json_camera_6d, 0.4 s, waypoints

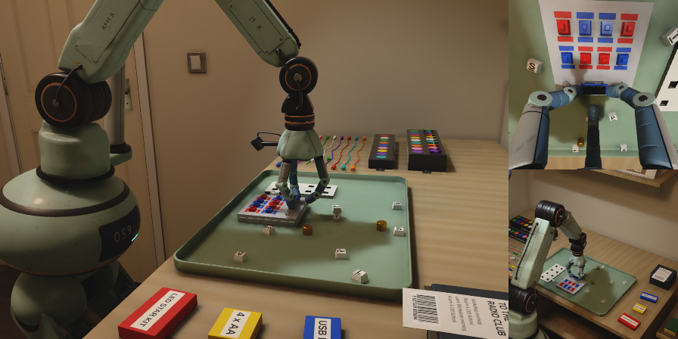R 97 60 906, 4 96 27, 73 -21 65, 33, tips 0 -27 146, 24 16 147, -15 9 142. Base. Camera 352, -4 -96 -27
{"arm": {"position": [0.097, 0.060, 0.906], "rotation": [-0.684, -0.176, 0.708, 0.729, -0.214, 0.650], "gripper": 0.033, "thumb": [0.000, -0.027, 0.146], "index": [0.024, 0.016, 0.147], "middle": [-0.015, 0.009, 0.142]}, "base": [0.000, 0.000, 0.000]}

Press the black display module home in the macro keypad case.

{"arm": {"position": [0.096, 0.059, 0.906], "rotation": [-0.683, -0.176, 0.709, 0.729, -0.215, 0.650], "gripper": 0.023, "thumb": [0.000, -0.023, 0.145], "index": [0.021, 0.008, 0.145], "middle": [-0.021, 0.012, 0.145]}, "base": [0.000, 0.000, 0.000]}
